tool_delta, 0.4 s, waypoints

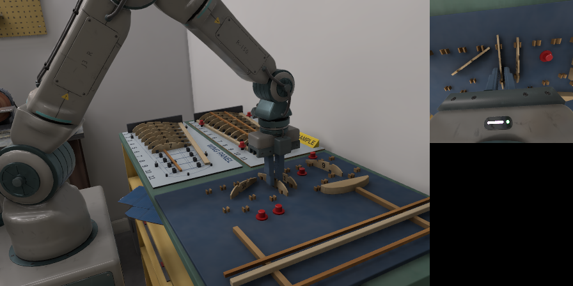R 117 356 718, 0 100 0, 91 0 40, 13. Base. Camera 387, -2 34 94, 100 7 0

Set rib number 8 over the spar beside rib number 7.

R500500496500500500487
